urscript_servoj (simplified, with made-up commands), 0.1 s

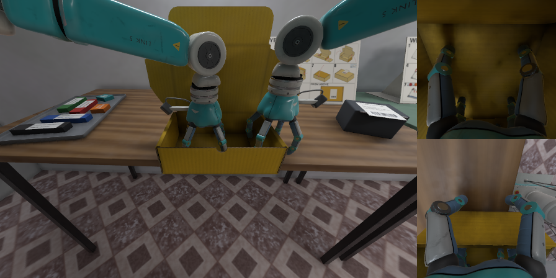R joints 85 40 -94 90 -90 67 109, 474 -142 812, 0 0 -100, -74 67 0, 90, tips 0 -50 123, 50 0 123, 0 53 123, -51 0 123. L joints 81 19 -85 72 -96 75 117, 478 23 793, 0 0 -100, 68 73 0, 126, tips 0 73 123, 73 0 123, 0 -73 124, -73 0 124. Torso joints 415. Base. Head 2 34. Camera 164 3 1025, 83 3 -56, 3 -100 0
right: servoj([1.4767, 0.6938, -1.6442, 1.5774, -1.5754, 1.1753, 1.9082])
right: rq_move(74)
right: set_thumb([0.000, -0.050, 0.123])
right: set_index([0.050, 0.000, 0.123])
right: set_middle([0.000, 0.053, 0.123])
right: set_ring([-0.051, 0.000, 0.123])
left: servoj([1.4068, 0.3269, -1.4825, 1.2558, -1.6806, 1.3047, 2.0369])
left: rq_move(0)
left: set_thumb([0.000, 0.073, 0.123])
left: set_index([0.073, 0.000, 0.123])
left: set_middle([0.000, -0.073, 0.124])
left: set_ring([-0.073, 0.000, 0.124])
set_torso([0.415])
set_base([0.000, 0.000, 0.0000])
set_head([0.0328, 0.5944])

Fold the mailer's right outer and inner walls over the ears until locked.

right: servoj([1.4779, 0.6788, -1.6431, 1.5624, -1.5741, 1.1790, 1.9081])
right: rq_move(92)
right: set_thumb([0.000, -0.040, 0.123])
right: set_index([0.038, 0.000, 0.123])
right: set_middle([0.000, 0.054, 0.123])
right: set_ring([-0.051, 0.000, 0.124])
left: servoj([1.3932, 0.3152, -1.4918, 1.2339, -1.6832, 1.2971, 2.0255])
left: rq_move(19)
left: set_thumb([0.000, 0.069, 0.125])
left: set_index([0.068, 0.000, 0.125])
left: set_middle([0.000, -0.067, 0.125])
left: set_ring([-0.068, 0.000, 0.125])
